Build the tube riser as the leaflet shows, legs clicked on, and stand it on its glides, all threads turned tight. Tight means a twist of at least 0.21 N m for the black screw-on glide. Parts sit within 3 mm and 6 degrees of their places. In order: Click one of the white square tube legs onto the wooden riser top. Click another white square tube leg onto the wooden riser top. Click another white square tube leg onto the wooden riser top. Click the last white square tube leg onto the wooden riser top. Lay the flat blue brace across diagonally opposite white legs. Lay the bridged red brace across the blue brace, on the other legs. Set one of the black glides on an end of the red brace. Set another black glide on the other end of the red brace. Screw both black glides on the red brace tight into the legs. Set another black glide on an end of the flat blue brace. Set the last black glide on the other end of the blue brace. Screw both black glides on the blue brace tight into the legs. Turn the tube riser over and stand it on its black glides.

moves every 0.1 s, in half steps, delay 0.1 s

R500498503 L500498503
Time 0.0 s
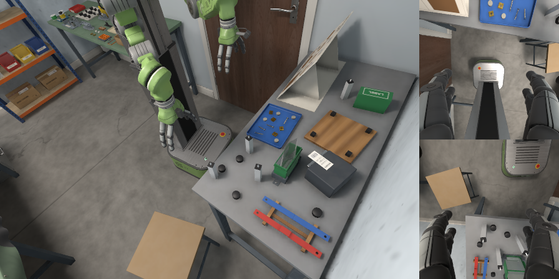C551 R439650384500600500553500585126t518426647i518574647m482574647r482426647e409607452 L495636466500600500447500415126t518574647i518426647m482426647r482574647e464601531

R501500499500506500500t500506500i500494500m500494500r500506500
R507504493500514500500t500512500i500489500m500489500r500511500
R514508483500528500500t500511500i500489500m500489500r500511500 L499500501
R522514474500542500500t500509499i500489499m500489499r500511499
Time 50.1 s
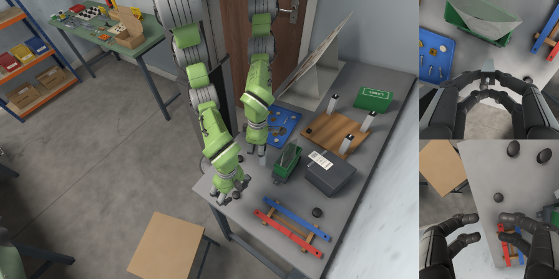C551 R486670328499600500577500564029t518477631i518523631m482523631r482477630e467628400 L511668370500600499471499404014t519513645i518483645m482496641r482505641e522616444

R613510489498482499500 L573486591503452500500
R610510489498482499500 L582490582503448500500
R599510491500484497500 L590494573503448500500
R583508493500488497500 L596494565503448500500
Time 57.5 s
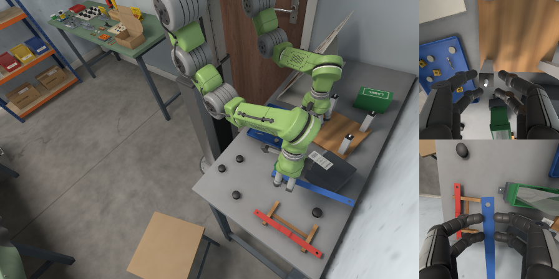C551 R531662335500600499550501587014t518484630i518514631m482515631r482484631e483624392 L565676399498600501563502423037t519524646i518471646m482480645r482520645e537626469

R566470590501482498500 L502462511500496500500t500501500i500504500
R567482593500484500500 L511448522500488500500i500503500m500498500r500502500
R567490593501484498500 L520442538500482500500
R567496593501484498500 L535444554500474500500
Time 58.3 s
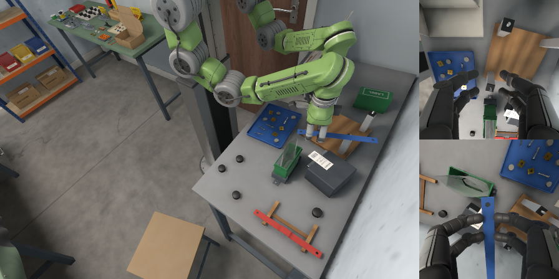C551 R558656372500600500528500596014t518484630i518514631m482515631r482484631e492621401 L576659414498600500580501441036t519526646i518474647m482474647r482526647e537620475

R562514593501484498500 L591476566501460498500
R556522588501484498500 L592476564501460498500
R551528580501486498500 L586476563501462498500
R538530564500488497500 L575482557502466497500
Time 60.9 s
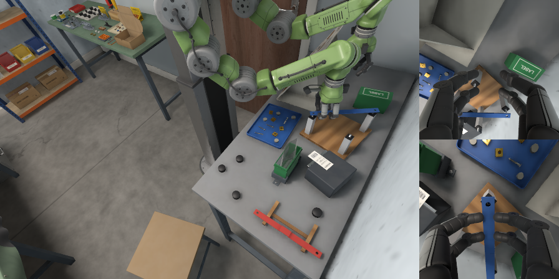C551 R577668402501600500510500599014t519485631i518515631m482515631r482484631e502625409 L609651439500600500599500489036t519526646i518474647m482474647r482526647e547615477

R497514500
R497512500
R497510500 L497498500
R497508500500498500500
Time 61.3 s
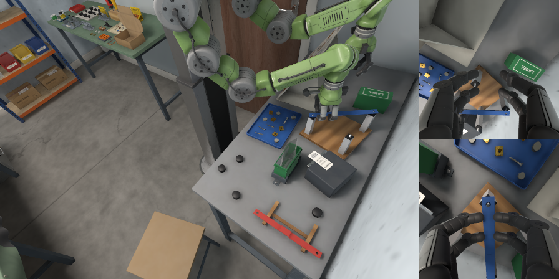C551 R577671402501600500510500599014t519485631i518515632m482515631r482485630e501626410 L609651439500600500599500489036t519526646i518474647m482474647r482526647e547615477

hold
hold
Ri500482489m500482489
hold
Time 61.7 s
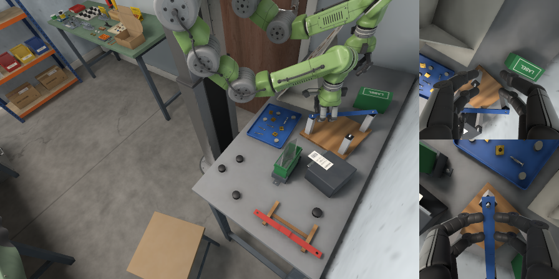C551 R577672402501600500509500600014t519485631i518515632m482515631r482485630e501626410 L609651439500600500599500489036t519526646i518474647m482474647r482526647e547615477

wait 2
R498500499500500500500
R498500499499500502500
R497500500500500503500
R497500500500500503500
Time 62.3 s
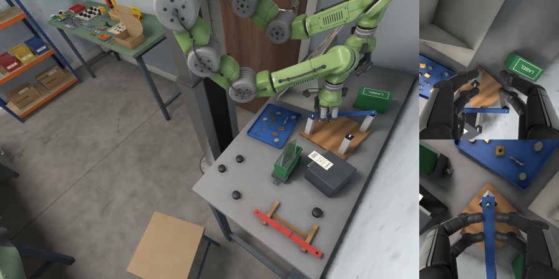C551 R577672402500600500509500600014t519485631i518515632m482515631r482485630e502626409 L609651439500600500599500489036t519526646i518474647m482474647r482526647e547615477

R498500499500500503500
hold
R497500500499500502500
hold
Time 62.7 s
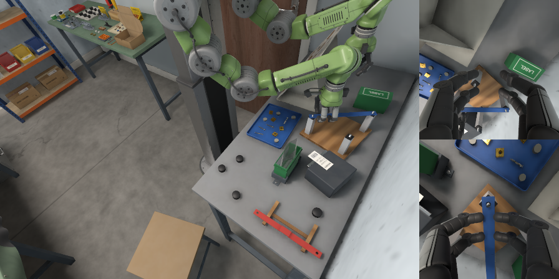C551 R577673402497600500509500600014t519485631i518515632m482515631r482485630e503625409 L609651439500600500599500489036t519526646i518474647m482474647r482526647e547615477

hold
Rt499507496i500486491m500486492r500514492
Rt500502499i500495498m500495498r500505498
Rt500499500i500501500m500501500r500499500
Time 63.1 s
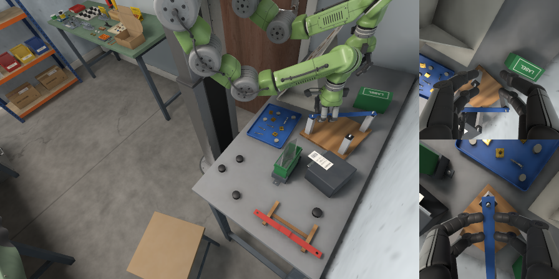C551 R577673402497600500509500600013t519485631i518515632m482515631r482485630e503625409 L609651439500600500599500489036t519526646i518474647m482474647r482526647e547615477

Rt500498500i500502500
Rt500498500i500503500m500503500r500498500
Rt500497500i500504500m500504500r500497500
Rt500495500i500507500m500507500r500494500
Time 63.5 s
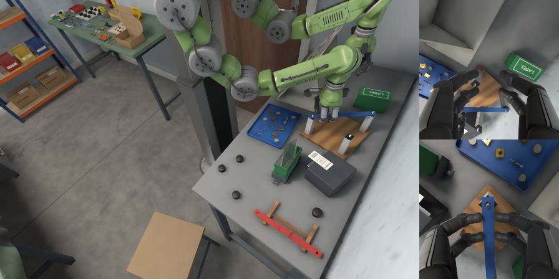C551 R577673402497600500509500600017t519483631i518516632m482516631r482483631e503625409 L609651439500600500599500489036t519526646i518474647m482474647r482526647e547615477

Rt500495499i500506499
hold
hold
hold
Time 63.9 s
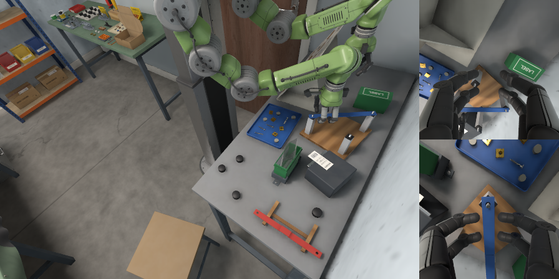C551 R577673402497600500509500600028t519478630i518522631m482522631r482478631e503625409 L609651439500600500599500489036t519526646i518474647m482474647r482526647e547615477

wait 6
R497496500
R497492498
R493482495
R491470489500502500500
R481458475500504500500
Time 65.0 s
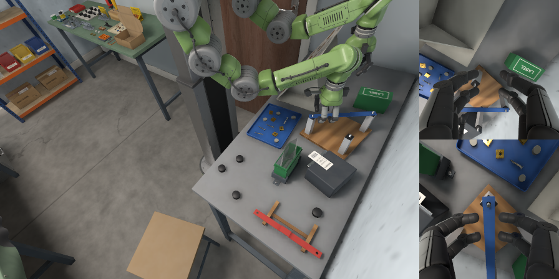C551 R577670402497600500509500600029t519477630i518523631m482523631r482478631e503624409 L609651439500600500599500489036t519526646i518474647m482474647r482526647e547615477

R471452455500506500500
R457456433500510500500
R447464419500514500500
R441474407500516500500
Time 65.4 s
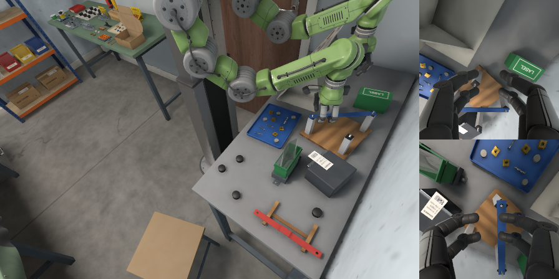C551 R572662394497600500514500599029t519477630i518523631m482523631r482478631e501623406 L609651439500600500599500489036t519526646i518474647m482474647r482526647e547615477

R437480402500516500500
R436486399500518500500
R436492399500518500500
R436496399497518500500
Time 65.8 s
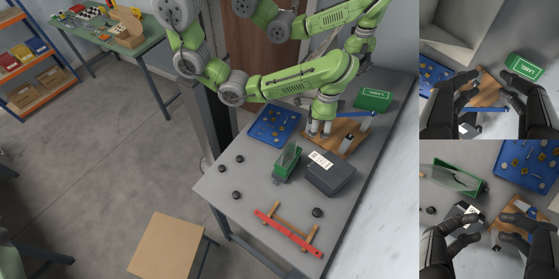C551 R558658371499600501527499596029t519477630i518523631m482523631r482478631e492622400 L609651439500600500599500489036t519526646i518474647m482474647r482526647e547615477

R438500400497518500500
R437504402497518500500
R437510402500518500500
R434514402498518499500
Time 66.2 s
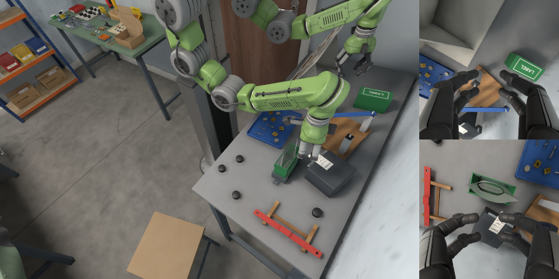C551 R545658351499600501539499592029t519477630i518523631m482523631r482478631e488622394 L609651439500600500599500489036t519526646i518474647m482474647r482526647e547615477

R436518404498518499500
R435522405497518500500
R435526405497518500500
R436532411497518500500
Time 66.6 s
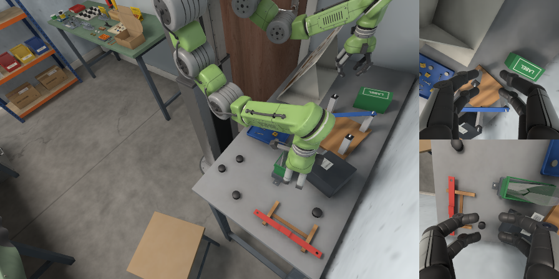C551 R532663331500600501550499586029t519477630i518523631m482523631r482478631e486624386 L609651439500600500599500489036t519526646i518474647m482474647r482526647e547615477

R436534414498518499500
R444536424498516499500
R452534437498514499500
R465526456497510500500
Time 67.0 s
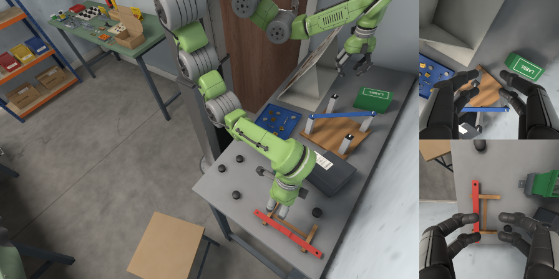C551 R521669315500600501559499580029t519477630i518523631m482523631r482478631e484624380 L609651439500600500599500489036t519526646i518474647m482474647r482526647e547615477

R477516474497506500500
R490508490
hold
hold
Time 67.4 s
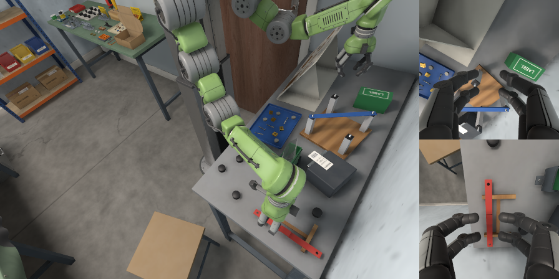C551 R516674308500600501563499577029t519477630i518523631m482523631r482478631e482624376 L609651439500600500599500489036t519526646i518474647m482474647r482526647e547615477

hold
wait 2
R500498503
hold
hold
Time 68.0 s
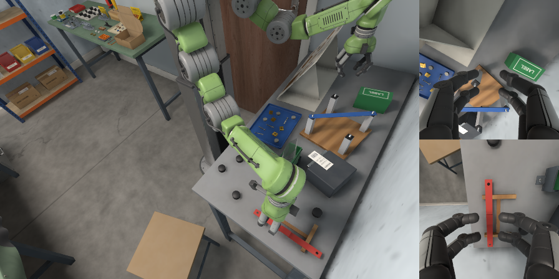C551 R516674308500600500563500577029t519477630i518523631m482523631r482478631e482624377 L609651439500600500599500489036t519526646i518474647m482474647r482526647e547615477

hold
R499504502
R499514502
R498528503
R499538502
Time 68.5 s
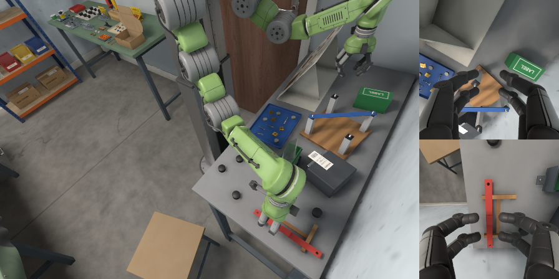C551 R516675308500600500563500578029t519477630i518523631m482523631r482478631e482624377 L609651439500600500599500489036t519526646i518474647m482474647r482526647e547615477

R499554502
R499564502
R498568503
R499562502
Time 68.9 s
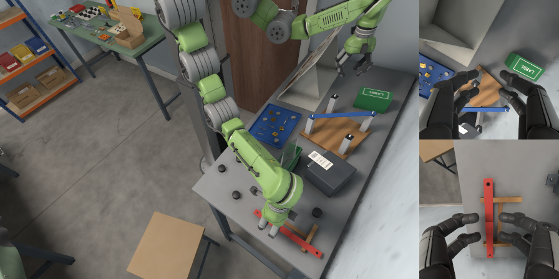C551 R516688308500600501563500577029t519477630i518523631m482523631r482478631e482626377 L609651439500600500599500489036t519526646i518474647m482474647r482526647e547615477

R499550502
R498536503
R499522502
R500512503
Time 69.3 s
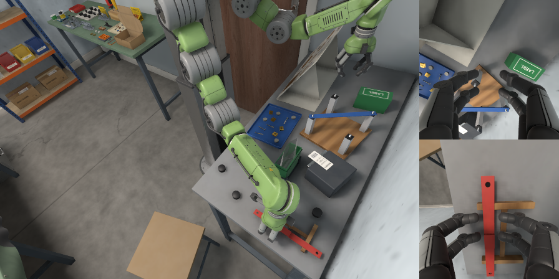C551 R516697308500600501563500577029t519477630i518523631m482523631r482478631e482626377 L609651439500600500599500489036t519526646i518474647m482474647r482526647e547615477

hold
hold
hold
Rt500506500i500495499m500494499r500505500
hold
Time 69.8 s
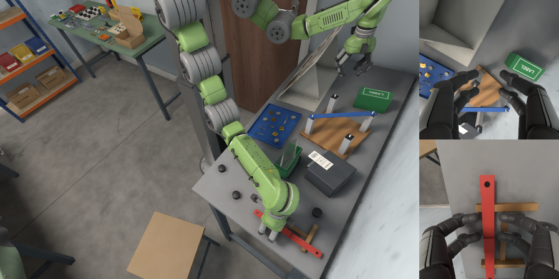C551 R516698308500600500563500577029t519477630i518523631m482523631r482478631e482626377 L609651439500600500599500489036t519526646i518474647m482474647r482526647e547615477

Ri500495500r500505500
Rt500503500i500495500m500495500r500505500
Ri500495500m500495500r500505500
Rt500502500i500495500r500502500
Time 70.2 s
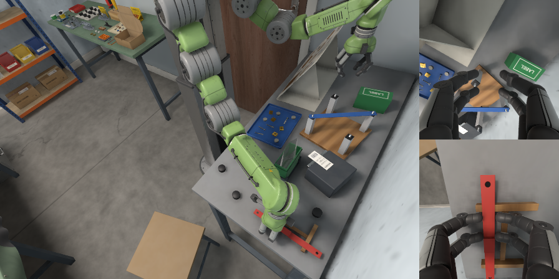C551 R516698308500600500563500577017t519484630i518517631m482516630r482483631e482626377 L609651439500600500599500489036t519526646i518474647m482474647r482526647e547615477

Rt500498500i500499500m500499500
Rt500502498i500494497m500493496r500508496
Rt500507495i500488493m500487492r500514492
R497500500t500510494i500484490m500484490r500517489
Rt500508496i500487493m500486493r500515492
Ri500486492m500485492r500516491
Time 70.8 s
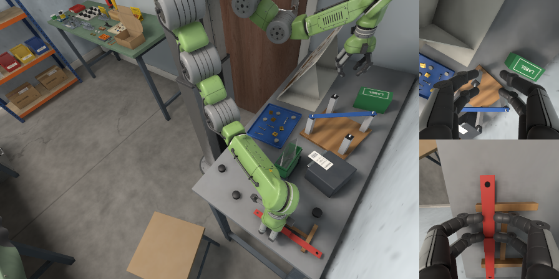C551 R516698308500600500563500577014t519484630i518515630m482515630r482484630e482626377 L609651439500600500599500489036t519526646i518474647m482474647r482526647e547615477

Rt499508495i500485491m500485491r500517491
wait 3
R498498503
R498494503
R499486502t501507496i500487493m500487493r500514492
R500476500t501506497i500490495m500489495r500512494
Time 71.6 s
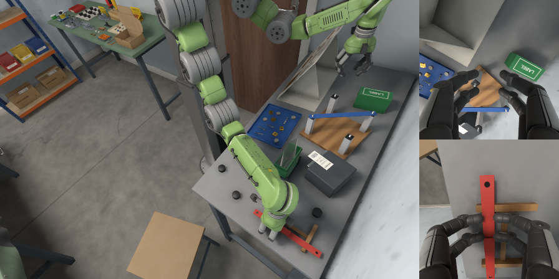C551 R516698309500600500563500577014t518484630i518514630m482515630r482484631e482626377 L609651439500600500599500489036t519526646i518474647m482474647r482526647e547615477

R502472501
R500476503i500490494
R499484502t500507496i500488493m500488493r500514492
Rt500508496i500487492m500486492r500515491
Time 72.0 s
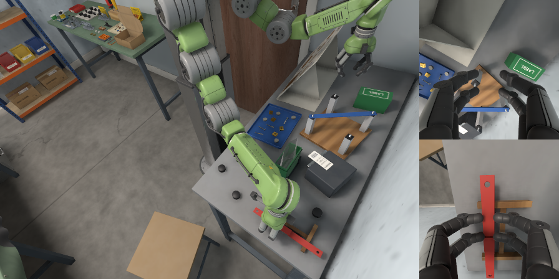C551 R516694309500600500563500577014t519484630i518514630m482514630r482484631e482626378 L609651439500600500599500489036t519526646i518474647m482474647r482526647e547615477

Rt500509495i500485491m500485491r500517490
hold
hold
R503488507500498500500
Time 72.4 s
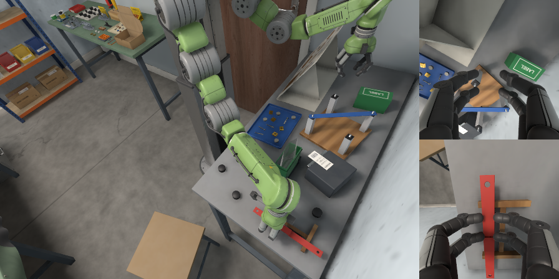C551 R516693308500600500563500577014t519484630i518515630m482514630r482484631e482626378 L609651439500600500599500489036t519526646i518474647m482474647r482526647e547615477

R508476510498492499500
R519458518498482499500
R530446531500470500500
R545436544500458500500
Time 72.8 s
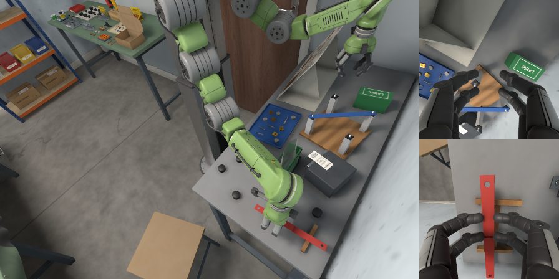C551 R519687311500600500556500583014t519484630i518515630m482514630r482484631e482626379 L609651439500600500599500489036t519526646i518474647m482474647r482526647e547615477

R557434557500448500500
R568436567500442500500
R573444573501440498500
R575454577501440498500
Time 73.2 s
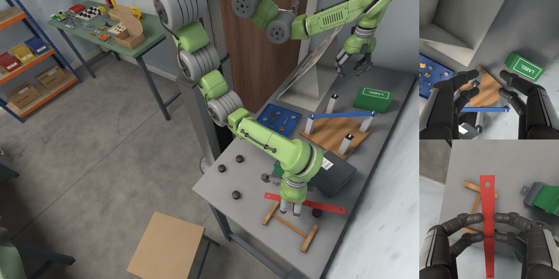C551 R533674324501600500517500598014t519484630i518515630m482514630r482484631e486626385 L609651439500600500599500489036t519526646i518474647m482474647r482526647e547615477

R577458578501440498500
R577464581500440500500
R576468583501440498500
R577474586503440500500
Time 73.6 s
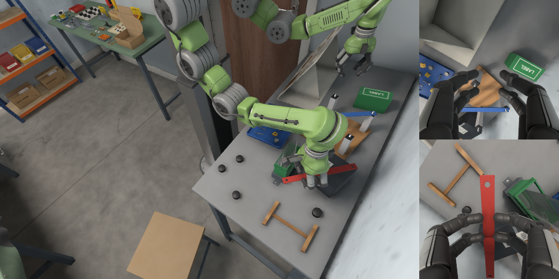C551 R547667339501600500480501598014t519484630i518515630m482514630r482484631e490624388 L609651439500600500599500489036t519526646i518474647m482474647r482526647e547615477

R578476584503440500500
R577480586501440498500
R574484586501440498500
R574488586501440498500
